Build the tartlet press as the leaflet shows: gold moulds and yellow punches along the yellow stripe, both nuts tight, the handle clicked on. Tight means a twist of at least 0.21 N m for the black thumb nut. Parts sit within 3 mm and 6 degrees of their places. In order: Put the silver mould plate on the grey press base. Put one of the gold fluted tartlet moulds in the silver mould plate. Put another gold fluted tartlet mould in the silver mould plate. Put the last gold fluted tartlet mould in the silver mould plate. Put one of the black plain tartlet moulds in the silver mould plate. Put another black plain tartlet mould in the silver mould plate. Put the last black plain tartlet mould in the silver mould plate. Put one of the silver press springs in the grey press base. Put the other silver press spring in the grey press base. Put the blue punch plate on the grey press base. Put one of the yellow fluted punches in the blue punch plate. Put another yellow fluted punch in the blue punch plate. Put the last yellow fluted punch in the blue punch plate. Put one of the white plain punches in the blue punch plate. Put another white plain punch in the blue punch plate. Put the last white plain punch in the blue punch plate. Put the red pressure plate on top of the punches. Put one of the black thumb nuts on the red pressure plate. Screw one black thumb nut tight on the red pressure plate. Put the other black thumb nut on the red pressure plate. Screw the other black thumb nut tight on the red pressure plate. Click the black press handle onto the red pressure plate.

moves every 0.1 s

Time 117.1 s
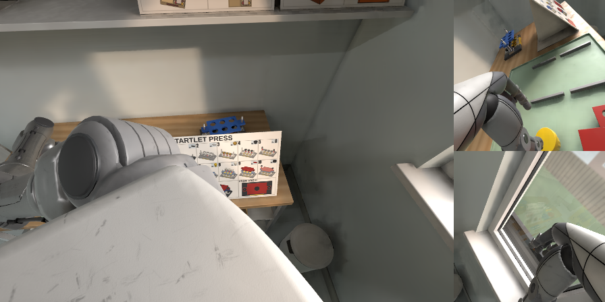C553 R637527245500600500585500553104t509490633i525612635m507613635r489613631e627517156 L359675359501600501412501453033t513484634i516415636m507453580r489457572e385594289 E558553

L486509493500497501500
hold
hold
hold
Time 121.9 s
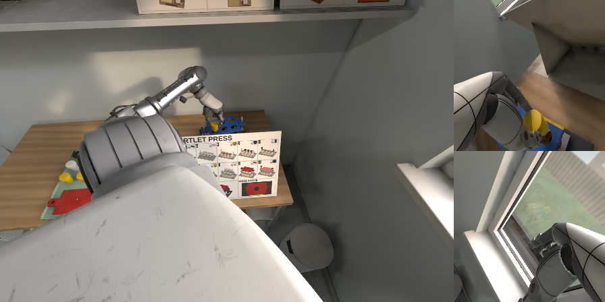C553 R636527245500600500585500553104t509490633i525612635m507613635r489613631e626517155 L486660414499600499405500532021t514475634i516424636m507452568r489453560e427602350 E558553

L550495520501509500500t500485497
L549501519501509500500t500485497
L538511515501507500500t500485497
L520521507t500485497
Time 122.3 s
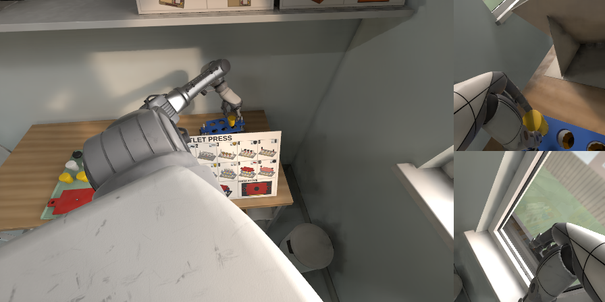C553 R636527245500600500585500553104t509490633i525612635m507613635r489613631e625517154 L508661423500600500411500545021t514475634i516424636m507452568r489453560e448601361 E558553

L505527500t500492499i501507499
L499526498t500500499i500501500
L499519498t500501500i500499500
L499510499
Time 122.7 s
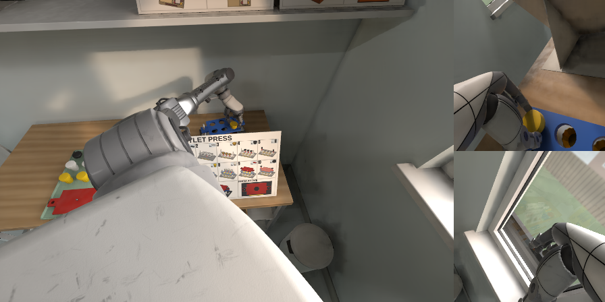C553 R636527245500600500585500553104t509490633i525612635m507613635r489613631e625516154 L510671423500600500411500546023t514476634i516423636m507452568r489453560e454604361 E558553

L499503499t500501500i500500499
Lt500501500i500499500
Lt499504500i500496500m500500501
Lt499507500i500491500m500501506r500502505
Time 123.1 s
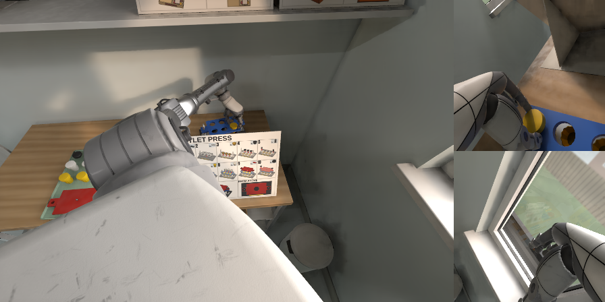C553 R636527245500600500585500553104t509490633i525612635m507613635r489613631e625517154 L509673424500600500411500546025t514478634i516421636m507452568r489453560e454604361 E558553

hold
Li500497500m500500507r500501506
Lt500501500m500500506r500501506
L500498497m500500505r500501505
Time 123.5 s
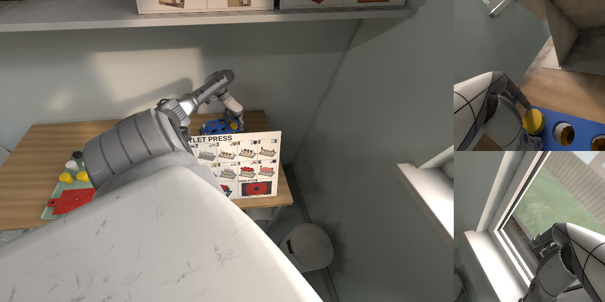C553 R636527245500600500585500553104t509490633i525612635m507613635r489613631e625517154 L509673424500600500411500545035t513484634i516414636m507453577r489455568e454604361 E558553

Lm500500503
Lr500501502
Lm500500501
hold
L500497498
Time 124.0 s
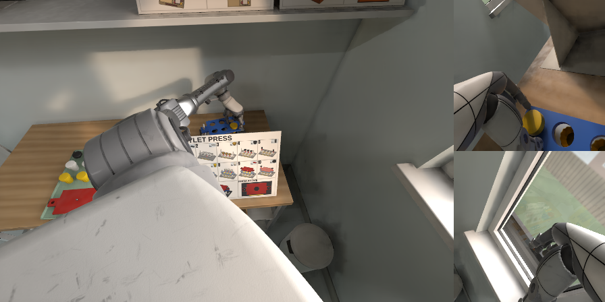C553 R636527245500600500585500553104t509490633i525612635m507613635r489613631e625517154 L509673423500600500411500545034t513484634i516414636m507453580r489457571e454604361 E558553

L500488498
L497477497
L485470493500497500500
L471470487500492500500
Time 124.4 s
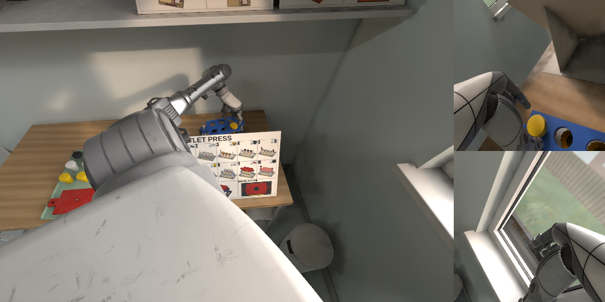C553 R636527245500600500585500553104t509490633i525612635m507613635r489613631e625517154 L505664421499600501410499543034t513484634i516414636m507453580r489457571e447603360 E558553

L458478483500489499500
L451489480499487499500
L449498478499486499500
L449503478499486500500
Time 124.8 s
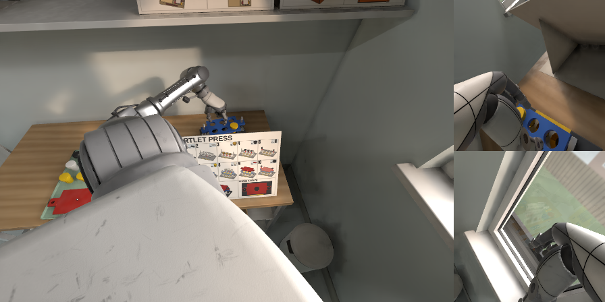C553 R636527245500600500585500553104t509490633i525612635m507613635r489613631e626517155 L486660414500600501403500525034t513484634i516414636m507453580r489457571e425602349 E558553

L448505479499487500500
L448505479499487500500
L448505478500486500500
L448505478500486500500
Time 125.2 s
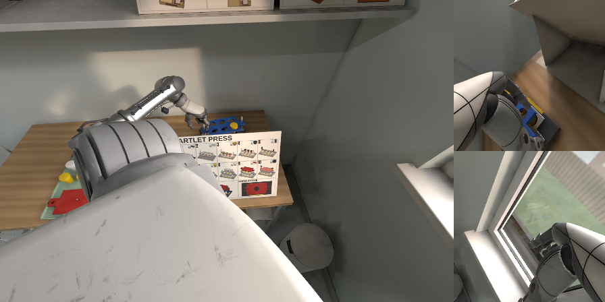C553 R636527245500600500585500553104t509490633i525612635m507613635r489613631e626517155 L464662405500600500400500505034t513484634i516414636m507453580r489457571e408602333 E558553

L448504478500486500500
L449504479500487500500
L449505479500487500500
L450505479499486500500
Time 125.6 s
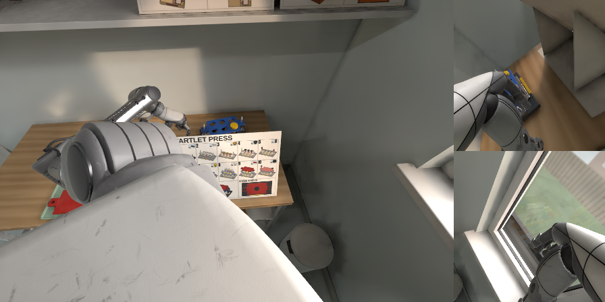C553 R636527245500600500585500553104t509490633i525612635m507613635r489613631e626517155 L446664398500600501401500488034t513484634i516414636m507453580r489457571e397602316 E558553

L450504479499486500500
L449504478500487501500
L448505478500487501500
L449504479500486500500
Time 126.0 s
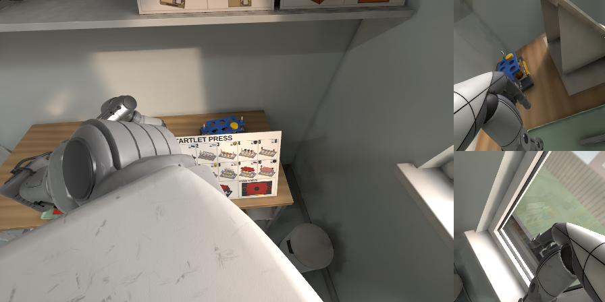C553 R637527245500600500585500553104t509490633i525612635m507613635r489613631e626517155 L422666389500600500406500466034t513484634i516414636m507453580r489457571e390600300 E558553

L449504479500486500500
L449504479500487501500
L449505479500487501500
L450505479500487500500
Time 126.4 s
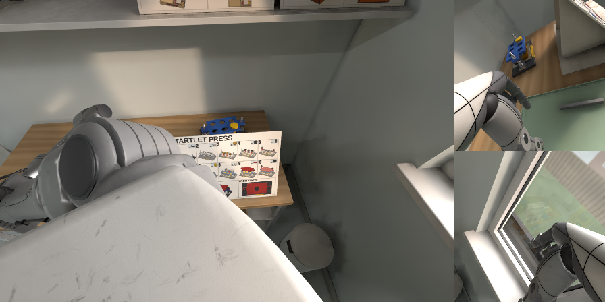C553 R637527245500600500585500553104t509490633i525612635m507613635r489613631e626517155 L400668381500600500415500448034t513484634i516414636m507453580r489457571e387598288 E558553

L449505479500486500500
L449504479500486501500
L449504479500486501500
L449504478500487501500
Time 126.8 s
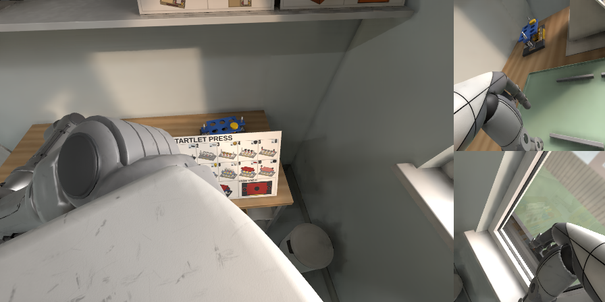C553 R637527245500600500585500553104t509490633i525612635m507613635r489613631e626517155 L379671372500600500427500432034t513484634i516414636m507453580r489457571e386597280 E558553

L448504479500487500500
L449504479500486500500
L449505479500486501500
L449505479500486501500
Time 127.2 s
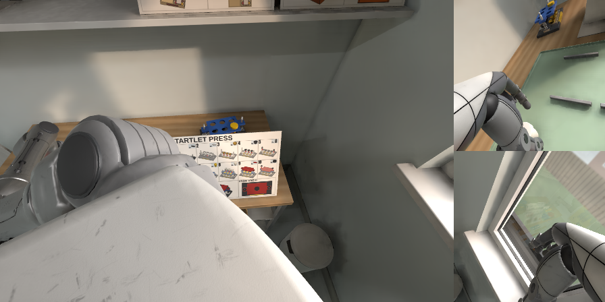C553 R637527245500600500585500553104t509490633i525612635m507613635r489613631e626517155 L357673364501600500442500419034t513484634i516414636m507453580r489457571e386596277 E558553

L449504480500486501500
L451505480500487501500
L460509484500490501500
L472512489500493501500
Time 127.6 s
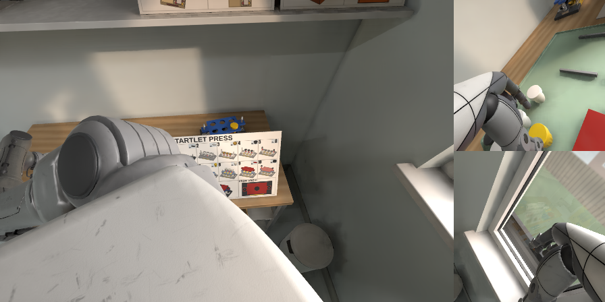C553 R637527245500600500585500553104t509490633i525612635m507613635r489613631e627517156 L339676357501600500456501410034t513484634i516414636m507453580r489457571e385595282 E558553

L486509494500496501500
hold
hold
L500499500
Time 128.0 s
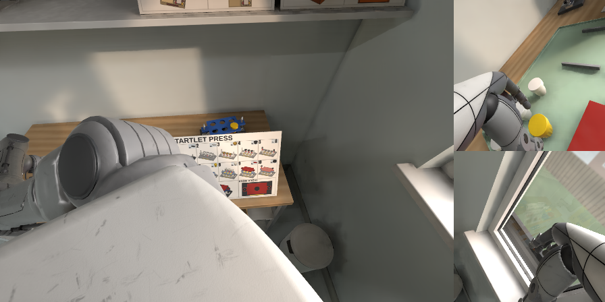C553 R637527245500600500585500553104t509490633i525612635m507613635r489613631e626517155 L337678355500600500459500409034t513484634i516414636m507453580r489457571e386595284 E558553

hold
hold
hold
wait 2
L500500500
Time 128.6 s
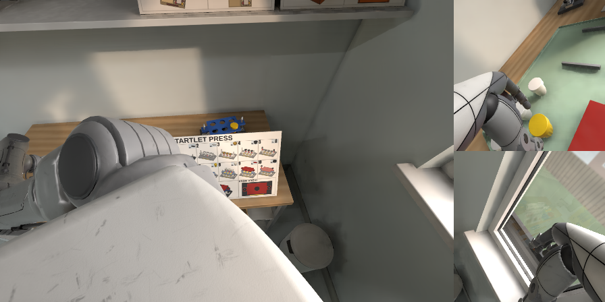C553 R637527245500600500585500553104t509490633i525612635m507613635r489613631e627517155 L337678356500600500459500409034t513484634i516414636m507453580r489457571e386595284 E558553

hold
hold
hold
L500505499
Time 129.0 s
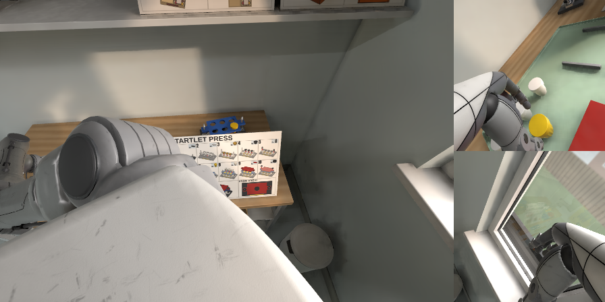C553 R637527245500600500585500553104t509490633i525612635m507613635r489613631e626517155 L336678356500600500459500409034t513484634i516414636m507453580r489457571e386595285 E558553

L501511499t500499500i500502500
L501514500t501496500i500505500
L500512500t501493500i500508500
L500507500t502490500i500510500
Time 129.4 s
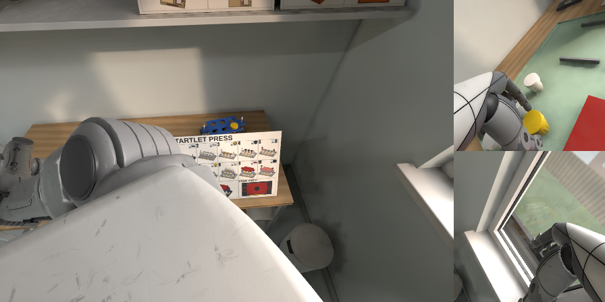C553 R637527245500600500585500553104t509490633i525612635m507613635r489613631e626517155 L337683356500600500459500409028t513481634i516419636m507453580r489457571e387597289 E558553

Lt502491500i500506500
Lt500502500i500505500
Lt500498499i501507498m500500499r500500499
L500497499t500492498i501512497m500500497r500500497
